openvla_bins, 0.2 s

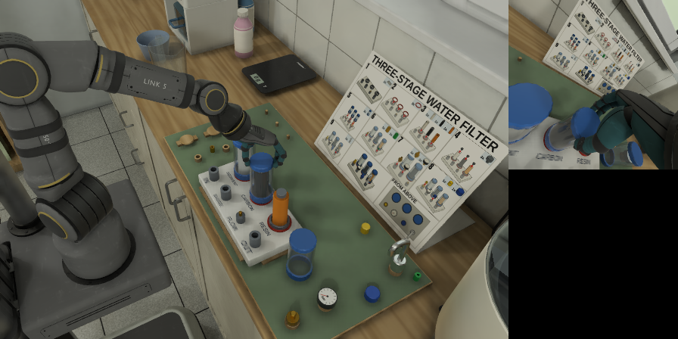R 16 -18 921, 0 69 72, 100 -4 4, 48, tips 12 9 105, 18 71 105, 4 70 105. Base. Camera 822, -1 -69 -72

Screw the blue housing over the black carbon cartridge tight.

128 127 127 129 179 180 106 128 128 128 128 128 128 128 128 128 128 128 128
